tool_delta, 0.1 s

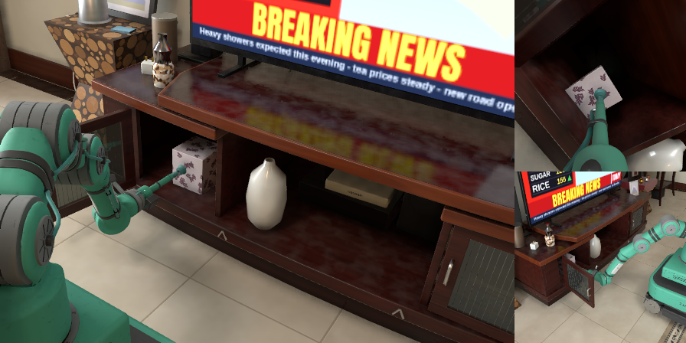R -182 838 1400, 51 1 86, 34 -92 -20, 40. Camera 925, 3 51 86, 100 -6 0

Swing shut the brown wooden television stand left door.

R504507465503498501500
